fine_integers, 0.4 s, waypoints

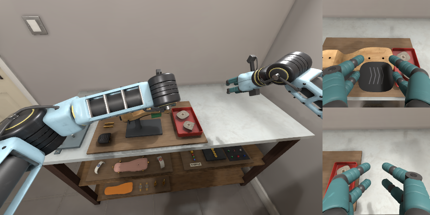R 578 -382 250, 72 0 -69, 0 -100 0, 21, tips 19 -19 131, 19 19 131, -19 19 131, -19 -19 131. L 546 -46 227, 73 -1 -68, -1 -100 0, 45, tips 19 31 131, 19 -31 131, -19 -40 132, -19 40 131. Base. Camera 138 -11 535, 76 -8 -64, -11 -99 0
57778,-38177,24975,28879,-77,12360,2105,1858,-1856,13131,1857,1869,13102,-1857,1895,13101,-1857,-1883,13102,54576,-4632,22737,28773,-68,12521,4536,1857,3101,13127,1857,-3055,13107,-1857,-4037,13165,-1857,4021,13147,0,0,0

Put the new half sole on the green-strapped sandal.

57781,-38170,24975,28866,-67,12355,2160,1858,-1878,13136,1857,1931,13107,-1857,1945,13125,-1857,-1919,13112,57334,-4601,22552,28770,-66,12516,4545,1857,3104,13146,1857,-3086,13111,-1857,763,11563,-1857,-757,11542,-16,13,0
